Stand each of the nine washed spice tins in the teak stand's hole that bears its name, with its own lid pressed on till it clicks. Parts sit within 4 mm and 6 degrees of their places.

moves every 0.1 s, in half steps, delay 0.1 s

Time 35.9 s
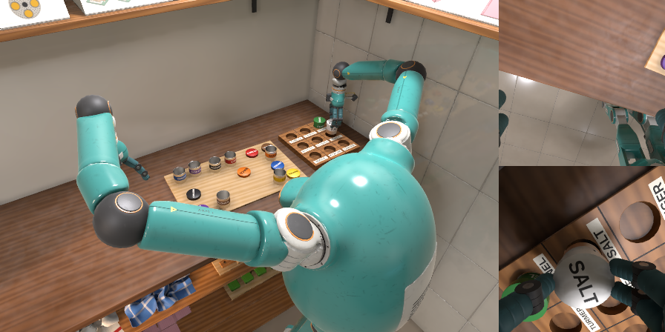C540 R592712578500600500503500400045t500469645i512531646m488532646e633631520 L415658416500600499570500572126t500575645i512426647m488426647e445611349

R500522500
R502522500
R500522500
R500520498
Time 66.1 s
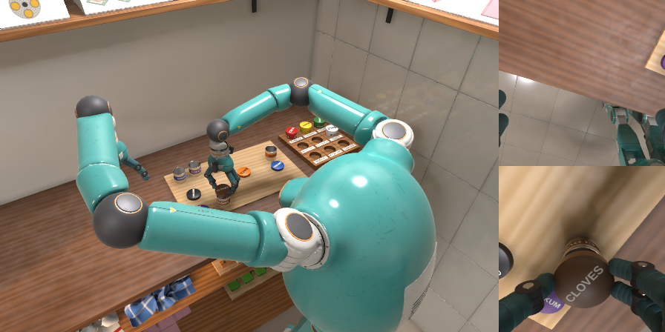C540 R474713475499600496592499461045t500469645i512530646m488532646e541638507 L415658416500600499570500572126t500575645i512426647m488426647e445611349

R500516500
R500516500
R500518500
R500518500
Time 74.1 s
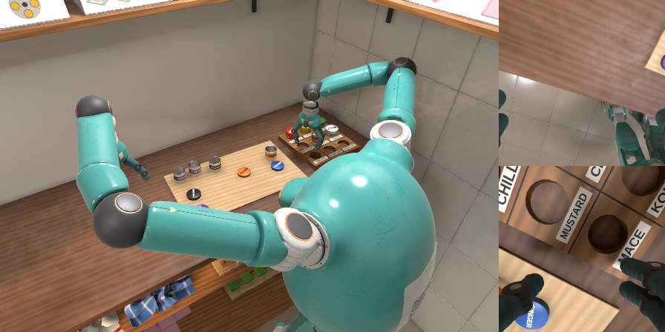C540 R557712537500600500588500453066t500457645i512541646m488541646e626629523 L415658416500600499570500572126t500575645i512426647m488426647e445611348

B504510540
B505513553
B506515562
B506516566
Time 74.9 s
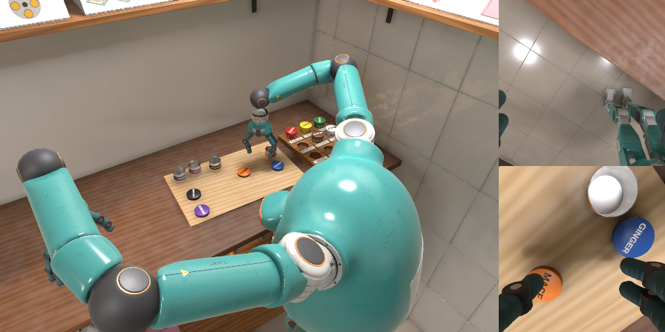C540 R505712523501600500598499483066t500457645i512541646m488541646e576629531 L407658364501600500544500590126t500575645i512426647m488426647e457611309

B503506526
hold
R502502502500500502500
hold
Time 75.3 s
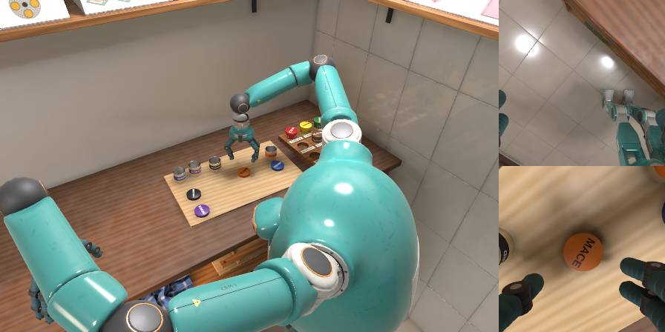C540 R492712517501600500600499491066t500457645i512541646m488541646e561629530 L408658349501600500536500593126t500575645i512426647m488426647e462611299

hold
hold
hold
hold
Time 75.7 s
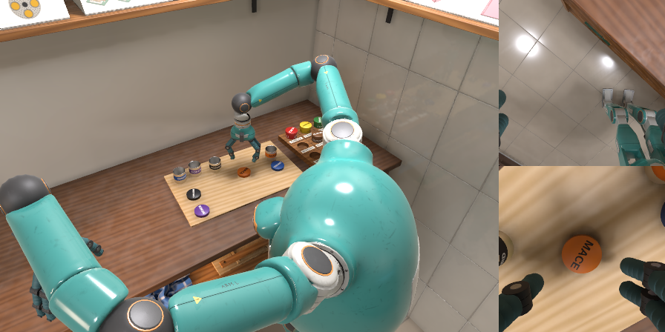C540 R492712517500600500600500491066t500457645i512541646m488541646e562629530 L408658350501600500537500593126t500575645i512426647m488426647e462611300

hold
R500514502t500504500i500496500m500496500
R497530504t500506500i500495500m500495500
R497536504t500503500i500497500m500497500
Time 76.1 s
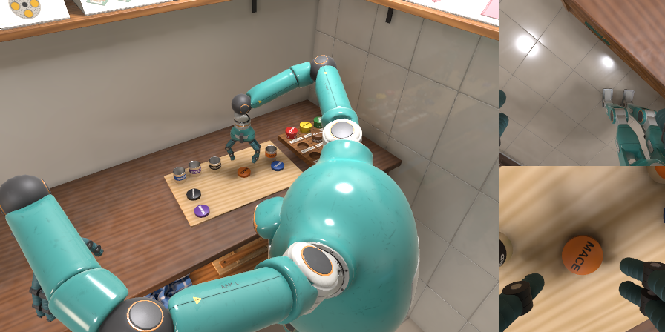C540 R492714517500600500600500491064t500459645i512540646m488540646e562629530 L408658350501600500537500593126t500575645i512426647m488426647e462611300

R498534502t500507500i500495500m500495500
R500538502t500500501i500499500m500499500
R500542500
R500540500t500498500
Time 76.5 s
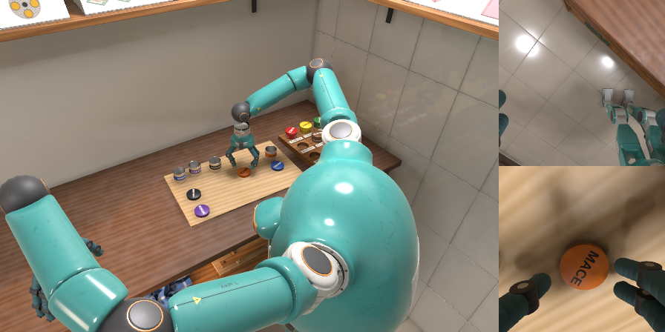C540 R492723518500600500600500491055t500464646i512536646m488536646e559632531 L408658350501600499537500593126t500575645i512426647m488426647e462611300

R500532500
R500524500
R500514500
hold
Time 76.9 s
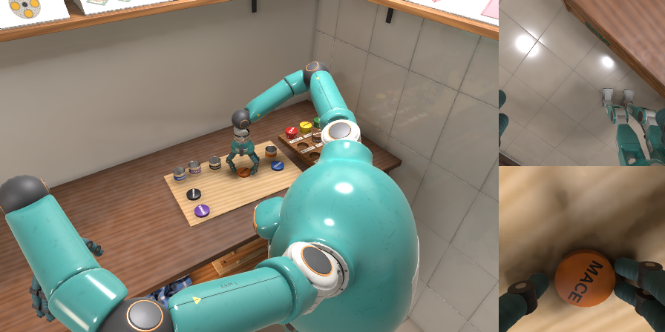C540 R492729518500600500600500491057t500462645i512537646m488536646e557635531 L408658350501600499537500593126t500575645i512426647m488426647e462611300

R500502500
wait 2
Rt500505500i500495500m500495500
hold
Rt500505500
Rt500505500i500495500m500495500
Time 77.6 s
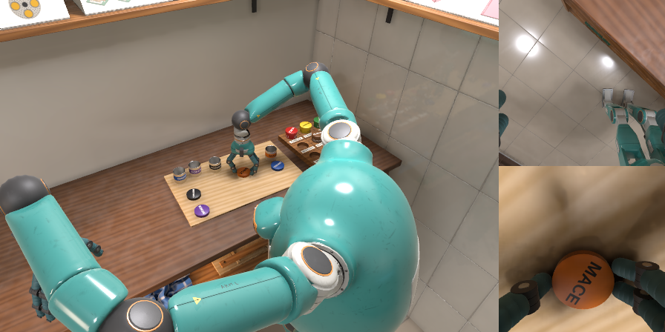C540 R492729518500600500600500491051t500465646i512533646m488534646e557635531 L408658350501600499536500593126t500575645i512426647m488426647e462611300

Rt500500499m500501500
Rt500505499i500497500m500497500
Rt500514497i500491499m500490499
Rt500523494i500485497m500484497
R500492500500502500500t500523493i500483496m500482496
R502476502t500524493i500481495m500481495
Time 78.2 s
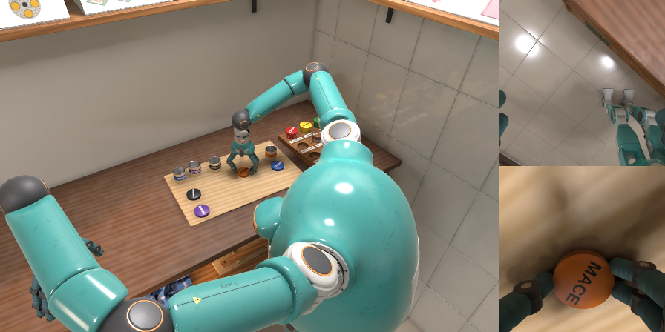C540 R492729518500600500600500491047t500468645i512531646m488532647e557635531 L408658350501600499537500593126t500575645i512426647m488426647e462611300

R507456507500502500500
R518442513500504500500m500481495
R534436528500504500500
R556442545500504500500
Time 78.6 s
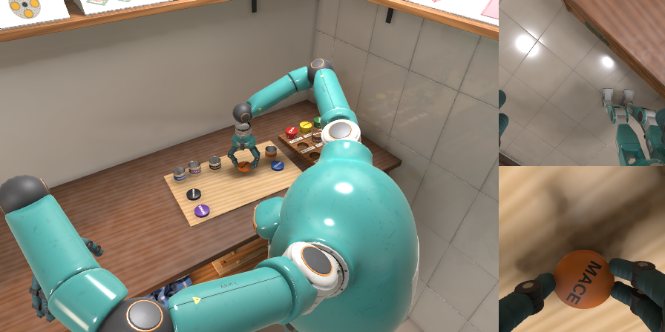C540 R494721519500600500599500489045t500469645i512531646m488532646e562632531 L408658350501600499537500593126t500575645i512426647m488426647e462611300

R570458558500504500500
R577476565500504500500
R575492565498506500500
R566500557
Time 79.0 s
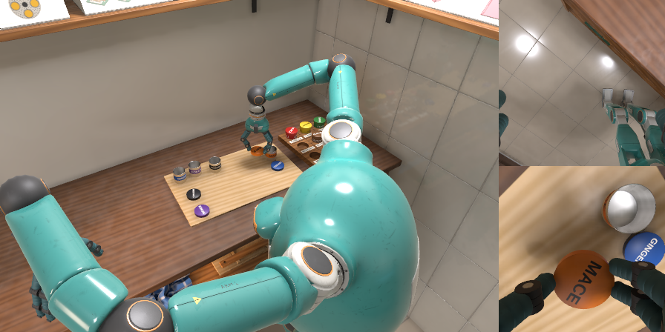C540 R508711531499600500599501486045t500469645i512531646m488532646e579627528 L408658350501600500537500593126t500575645i512426647m488426647e462611300

R552504545500504498500
R534506530502504498500
R520506517
hold
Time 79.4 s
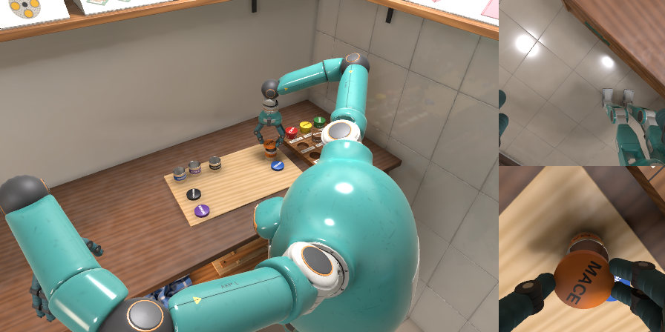C540 R520712541500600500598500482045t500469645i512531646m488532646e588626526 L408658350501600500536500593126t500575645i512426647m488426647e462611300

R502500502
hold
hold
R498510500
R498520500
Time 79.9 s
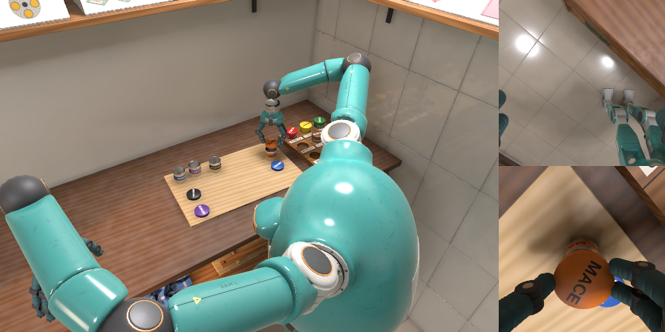C540 R521712542500600500598500482045t500469645i512531646m488532646e589626526 L408658350501600499537500593126t500575645i512426647m488426647e462611300

R498524500
R500520500
R500518500
R500518500
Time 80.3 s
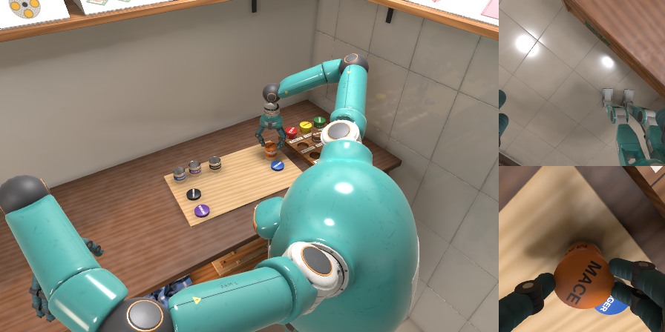C540 R521716542500600500598500482045t500469645i512531646m488532646e587627526 L408658350501600499537500593126t500575645i512426647m488426647e462611300

R500518500
R500518500
R500518500
R500520500
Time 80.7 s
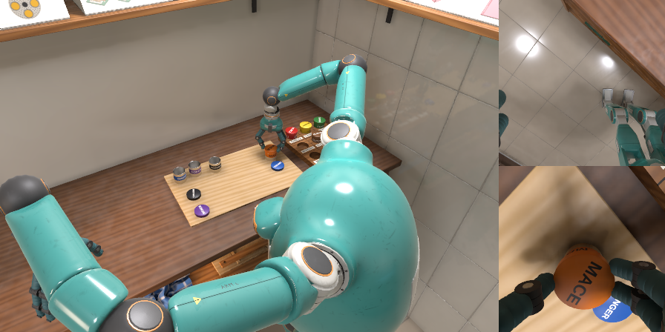C540 R521719542500600501598500482045t500469645i512531646m488532646e586627527 L408658350501600500537500593126t500575645i512426647m488426647e462611300

hold
R500516500498500500500
hold
hold
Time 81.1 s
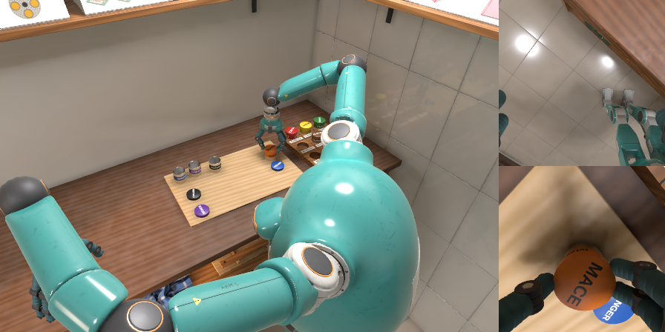C540 R521720542500600500598500482046t500469645i512532646m488532646e586627527 L408658350501600500537500593126t500575645i512426647m488426647e462611300

R502502500
R508486499500502500500
R527474498
R545462497500502500500
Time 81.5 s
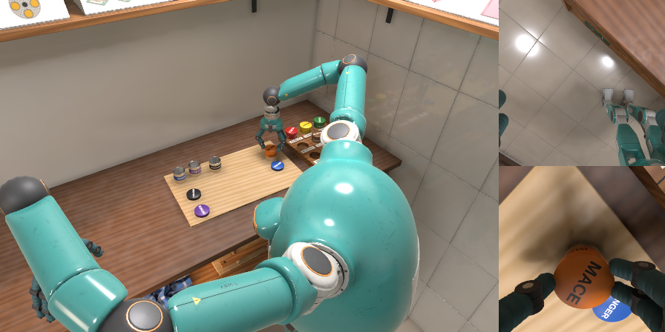C540 R521719542500600500598500481045t500469645i512531646m488532646e587627526 L408658350501600499536500593126t500575645i512426647m488426647e462611300

R568464495500504500500e568486468
R584472493500504500500e579490460
R590484494498504500500
R592492494498504500500
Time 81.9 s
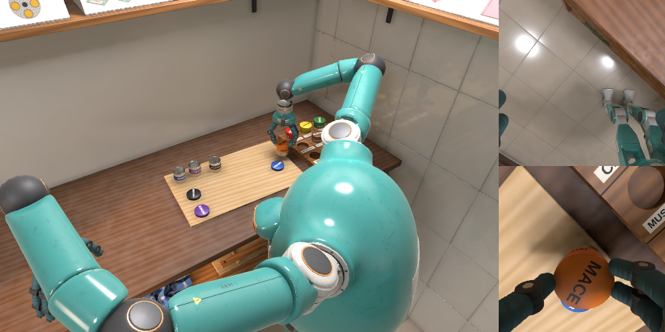C540 R535711541500600501598501479045t500469645i512531646m488532646e601624519 L408658350501600500536500593126t500575645i512426647m488426647e462611300

R592500494498504500500
R588500494500504500500e559492445
R580502494500504498500e551496449
R568504495500504498500e539496458
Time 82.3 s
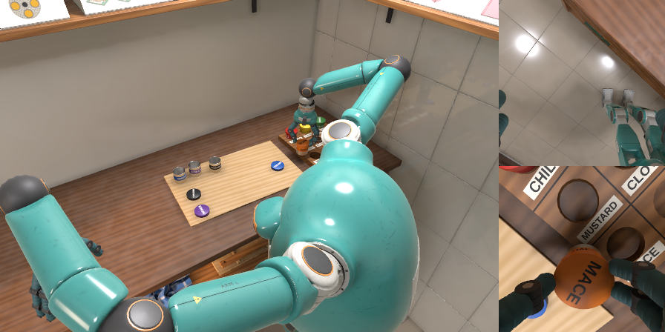C540 R555710540499600500597501476045t500469645i512531646m488532646e616621508 L408658350501600500537500593126t500575645i512426647m488426647e462611300

R547504497
R533506499498502500500
R516504499
hold
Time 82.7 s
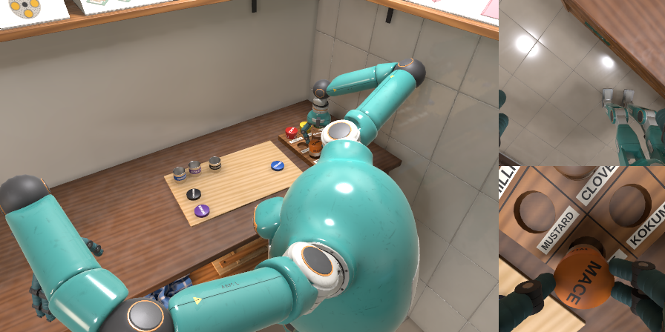C540 R567711539500600500596500474045t500469645i512531646m488532646e622621501 L408658350501600500536500593126t500575645i512426647m488426647e462611300

hold
hold
R500504502504500499500
R499510504506500499500
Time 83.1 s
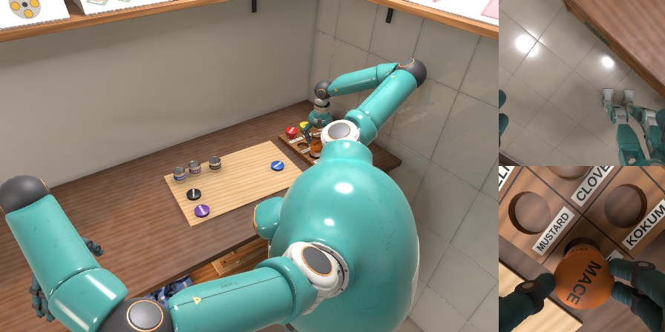C540 R568712539500600500596500473045t500469645i512531646m488532646e623620500 L408658350501600499537500593126t500575645i512426647m488426647e462611300

R500512502504500501500
R500510502
R500514502
R500520500
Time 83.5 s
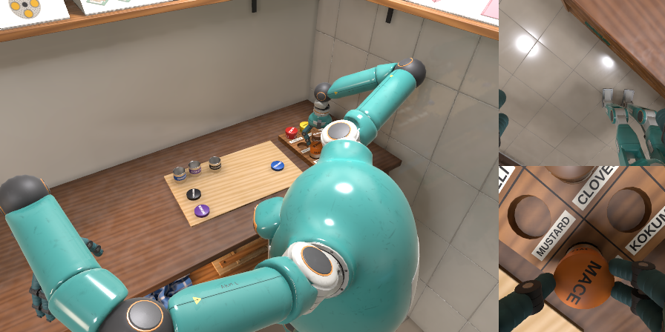C540 R567714540500600503596501474045t500469645i512531646m488532646e622620501 L408658350501600499537500593126t500575645i512426647m488426647e462611300

R500522500
R500520500
R500514500
R500510500
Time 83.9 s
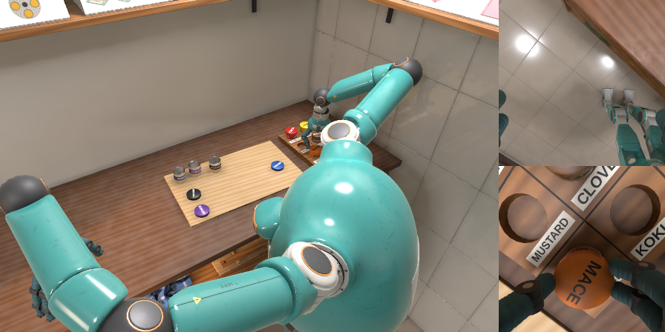C540 R567719540500600502596501474045t500469645i512531646m488532646e620620503 L408658350501600499537500593126t500575645i512426647m488426647e462611300

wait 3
Rt500518495i500487497m500486497
R500502500t500506499i500495500m500495500
R500500500t500499500i500501500m500501500
R500496500t500498500i500502500m500502500
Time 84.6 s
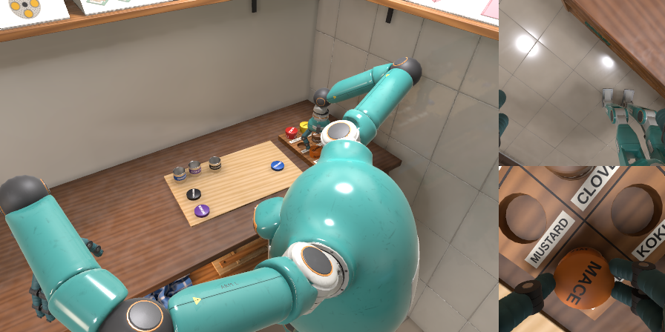C540 R567719540500600503596501473046t500469645i512531646m488532646e620620503 L408658350501600499537500593126t500575645i512426647m488426647e462611300

R496488497498500500500t500497500i500503500m500503500e505506497
R487478492494502499500t500496500i500504500m500504500
R467476481t500491500i500508500m500508500
R446482469m500506500
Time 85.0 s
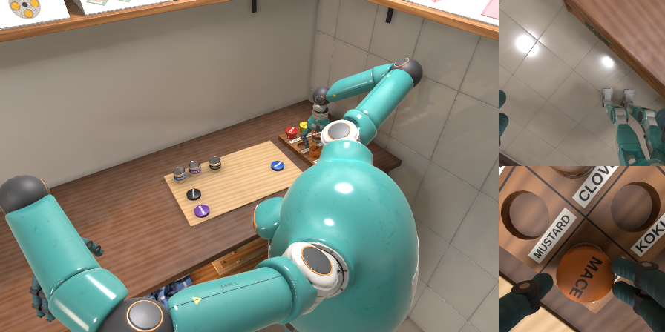C540 R566716539500600501596500473052t500465645i512534646m488535647e621621503 L408658350501600499537500593126t500575645i512426647m488426647e462611300

R428488458
R417492450500502500500
R413496448e452512547
R411500447500502500500e443516552
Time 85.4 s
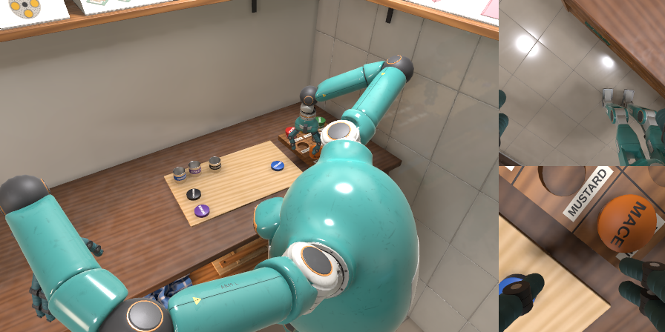C540 R551713530500600500596500472066t500458645i512541646m488541646e614621509 L408658350501600499537500593126t500575645i512426647m488426647e462611300

R411500449
R413500448500502500500
R411498445
R412500443500502500500
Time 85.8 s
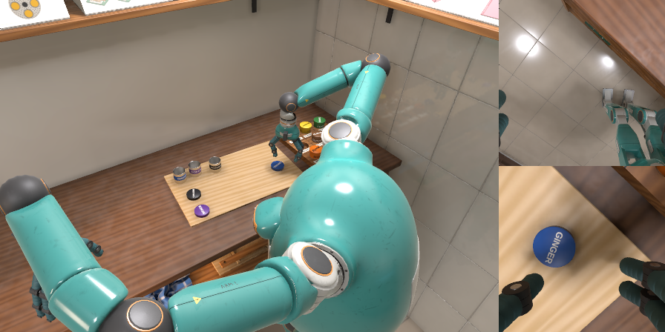C540 R532713519500600500596500471066t500457645i512541646m488541646e600624520 L408658350501600499537500593126t500575645i512426647m488426647e462611300

R413500446
R413500446500502502500
R414500444500502502500
R414500444e393512513
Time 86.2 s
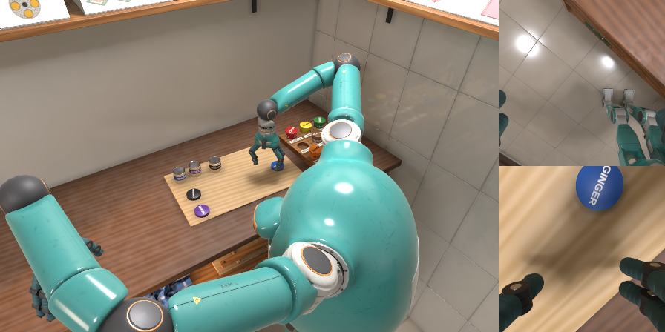C540 R512713506500600500595500469066t500457645i512541646m488541646e578627529 L408658350501600499537500593126t500575645i512426647m488426647e462611300

R414500442500502500500e386504502
R414500442e389508495
R414498442500502502500e395512487
R418502440e398512480
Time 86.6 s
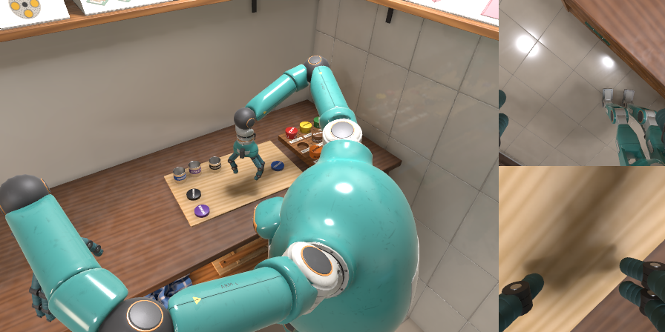C540 R493713493500600501595500468066t500457645i512541646m488541646e553629530 L408658350500600500537500593126t500575645i512426647m488426647e462611300

R416500440500502500500
R416498440
R419502438500502502500
R420502441500502502500
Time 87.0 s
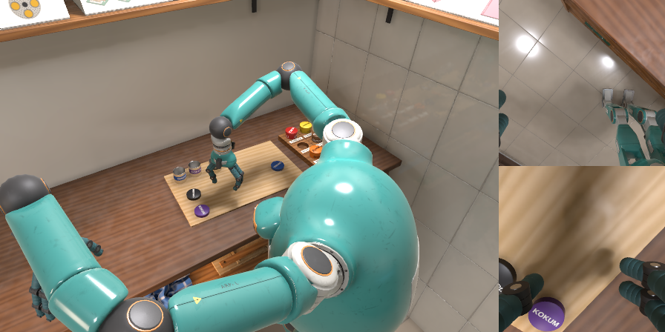C540 R474713480501600500594499467066t500457645i512541646m488541646e530632524 L408658350501600499537500593126t500575645i512426647m488426647e462611300

R428502446
R440502456
R456502469500502502500
R473504479
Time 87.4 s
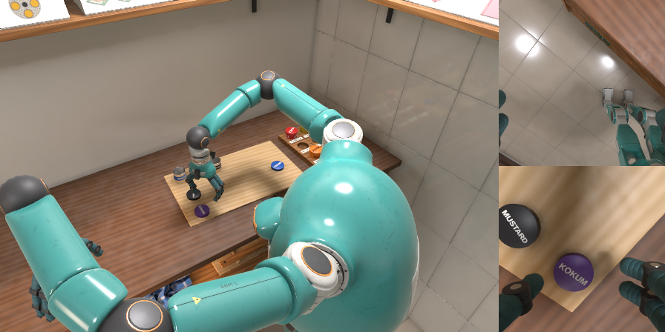C540 R458714468501600500594500466066t500457645i512541646m488541646e514635514 L408658350501600499537500593126t500575645i512426647m488426647e462611300

R487504490
hold
R500500500
hold
R500504500t500504500i500496500m500496500
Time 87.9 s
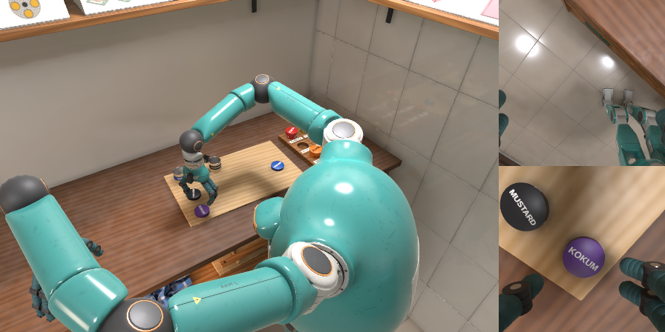C540 R455715465500600500594500465066t500457645i512541646m488541646e511636511 L408658350501600499537500593126t500575645i512426647m488426647e462611300

R500520502t500506500
R502536502t500503500i500497500m500497500
R502546500t500507500i500495500m500495500e494518497
R500548500t500500501i500499500m500499500e493518495
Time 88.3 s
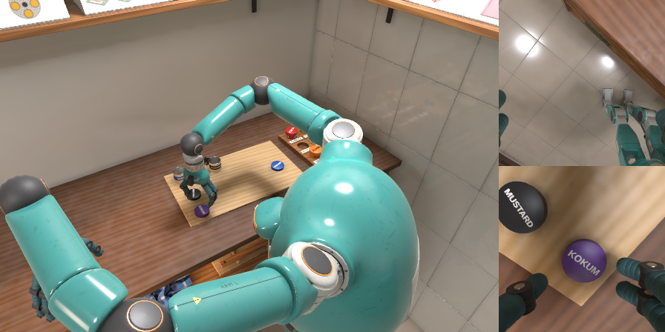C540 R455719466500600500594500465059t500462645i512538646m488538647e510639511 L408658350501600499537500593126t500575645i512426647m488426647e462611300

R498540500
R500532500t500498500
R500522500
R500514502
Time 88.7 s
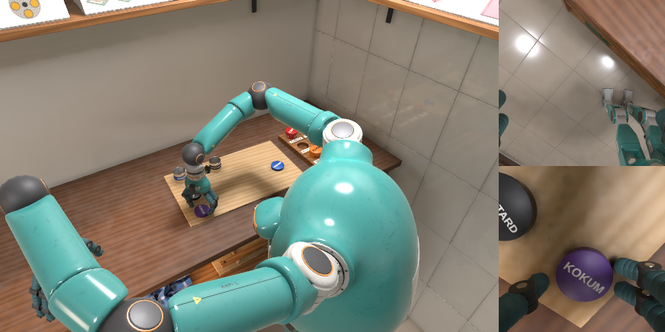C540 R455728465500600500594500465057t500462646i512536646m488536647e509643510 L408658350501600499537500593126t500575645i512426647m488426647e462611300

hold
R500502500
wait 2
Rt500505500i500495500m500495500
hold
Rt500505500
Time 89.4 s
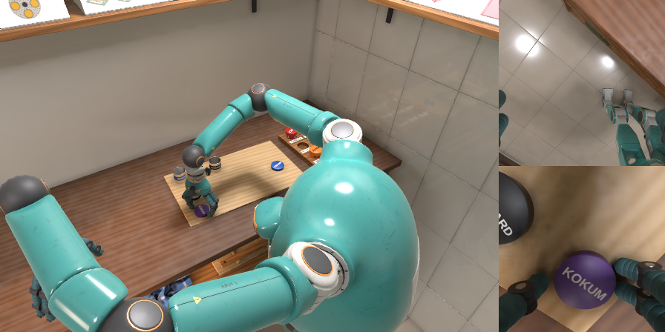C540 R455729466500600500594500465056t500463645i512536646m488536646e509644510 L408658350501600499537500593126t500575645i512426647m488426647e462611300

Rt500505500i500495500m500495500
Rt500501500i500495500m500495500
Rt500504500i500497500m500497500
Rt500513497i500491498m500491498
Rt500522493i500486496m500485496
R500494500t500524493i500483496m500482496
R500478500t500524493i500482496m500481496
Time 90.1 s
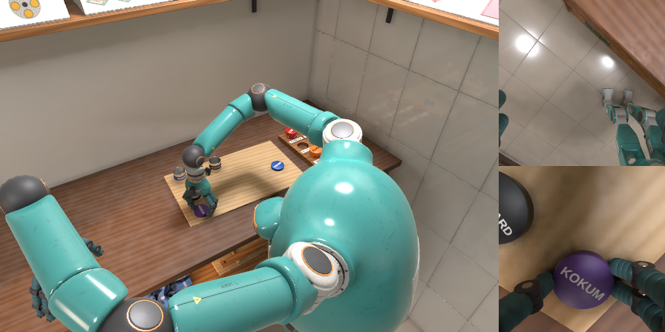C540 R455729466500600500594500465046t500468645i512531646m488532646e509644510 L408658350501600499537500593126t500575645i512426647m488426647e462611300

R499460508t500523493
R497448522
R491446541
R486448563
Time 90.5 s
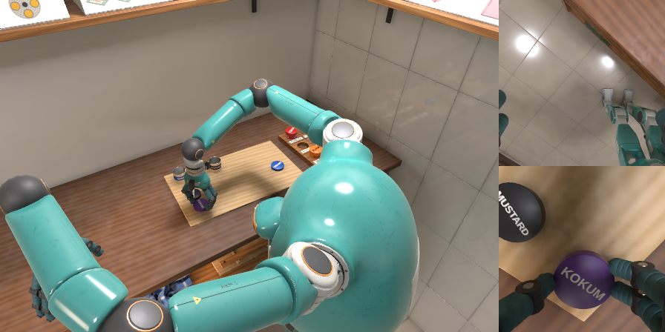C540 R454722468499600500594501465045t500469645i512531646m488532646e511640512 L408658350501600500537500593126t500575645i512426647m488426647e462611300

R484456576
R482466586
R482478590
R482490590
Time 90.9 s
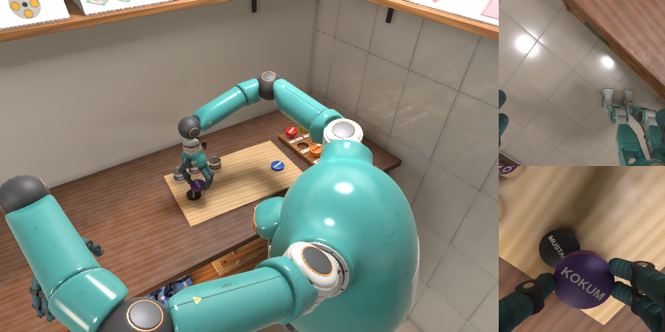C540 R451712484500600500594500465045t500469645i512531646m488532646e517636516 L408658350501600500537500593126t500575645i512426647m488426647e462611300

R479496594500500500500
R479500592
R482502586500500500500
R484504574
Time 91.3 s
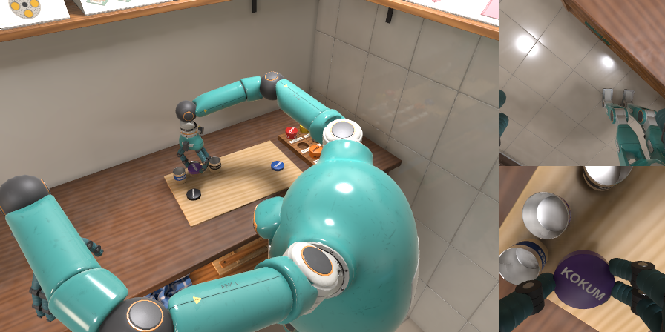C540 R446711505500600500594500465045t500469645i512531646m488532646e519638518 L408658350501600499537500593126t500575645i512426647m488426647e462611300

R487504557
R490506539
R494504523
hold
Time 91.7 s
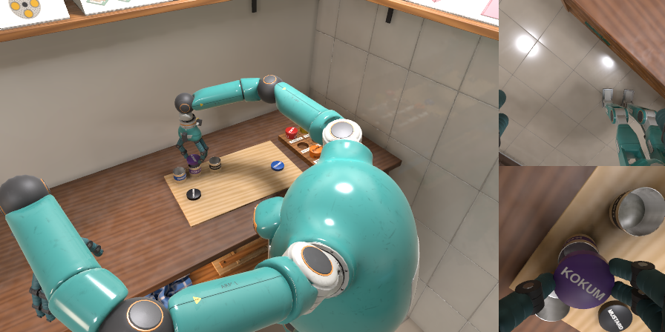C540 R444712518500600500594500465045t500469645i512531646m488532646e517640517 L408658350501600499537500593126t500575645i512426647m488426647e462611300

R500500502
hold
hold
R500512498
R501522496
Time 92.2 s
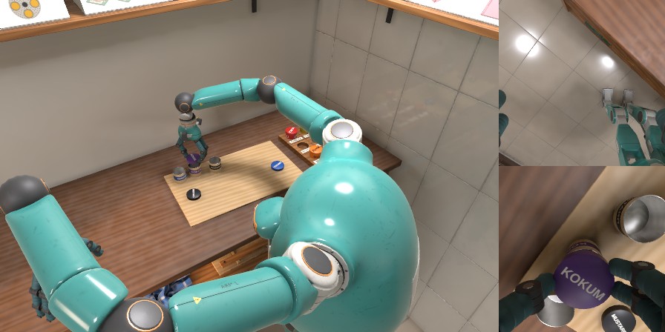C540 R443712519500600500594500465045t500469645i512531646m488532646e517641517 L408658350501600500537500593126t500575645i512426647m488426647e462611300

R500524498
R500520500
R500520500
R500518500
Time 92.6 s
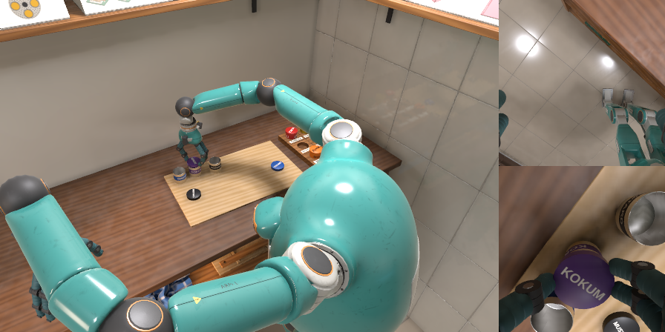C540 R444716519500600500594500465045t500469645i512531646m488532646e517643517 L408658350501600499537500593126t500575645i512426647m488426647e462611300

R500518500
R500518500
R500518500
R500520500
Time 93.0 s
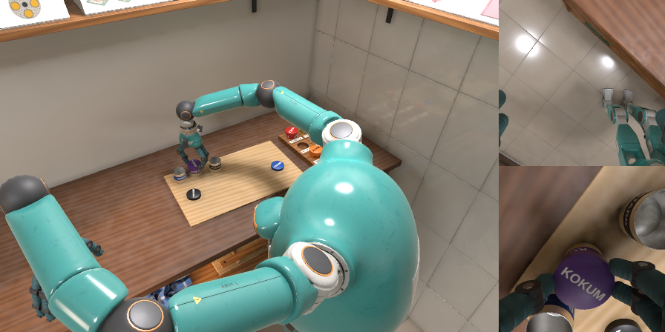C540 R443720519500600500594500465045t500469645i512531646m488532646e517644517 L408658350501600500537500593126t500575645i512426647m488426647e462611300

hold
hold
hold
hold
